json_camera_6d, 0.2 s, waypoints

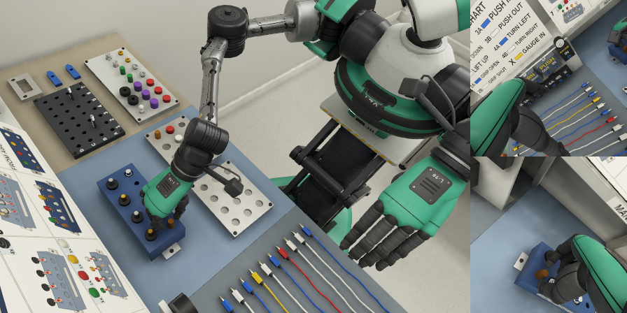R -140 136 689, -11 56 82, -74 51 -44, 12, tips 15 28 124, 15 67 126, 7 43 68, -10 41 61, -22 40 55. L 209 103 497, -13 58 80, 74 -48 47, 96, tips 15 12 123, 21 -106 124, 4 -106 125, -13 -107 122, -28 -104 102. Base. Camera 727, 13 -58 -80
{"right": {"position": [-0.140, 0.136, 0.689], "rotation": [0.663, 0.657, -0.359, -0.740, 0.506, -0.443], "gripper": 0.012, "thumb": [0.015, 0.028, 0.124], "index": [0.015, 0.067, 0.126], "middle": [0.007, 0.043, 0.068], "ring": [-0.010, 0.041, 0.061], "little": [-0.022, 0.040, 0.055]}, "left": {"position": [0.209, 0.103, 0.497], "rotation": [-0.662, -0.654, 0.366, 0.738, -0.482, 0.472], "gripper": 0.096, "thumb": [0.015, 0.012, 0.123], "index": [0.021, -0.106, 0.124], "middle": [0.004, -0.106, 0.125], "ring": [-0.013, -0.107, 0.122], "little": [-0.028, -0.104, 0.102]}, "base": [0.000, 0.000, 0.000]}

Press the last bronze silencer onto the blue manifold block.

{"right": {"position": [-0.139, 0.118, 0.679], "rotation": [0.664, 0.654, -0.363, -0.739, 0.499, -0.453], "gripper": 0.012, "thumb": [0.015, 0.028, 0.124], "index": [0.015, 0.067, 0.125], "middle": [0.007, 0.041, 0.072], "ring": [-0.010, 0.039, 0.064], "little": [-0.021, 0.039, 0.057]}, "left": {"position": [0.208, 0.103, 0.497], "rotation": [-0.662, -0.655, 0.364, 0.738, -0.483, 0.472], "gripper": 0.096, "thumb": [0.015, 0.012, 0.123], "index": [0.021, -0.106, 0.124], "middle": [0.004, -0.106, 0.125], "ring": [-0.013, -0.107, 0.122], "little": [-0.028, -0.104, 0.102]}, "base": [0.000, 0.000, 0.000]}
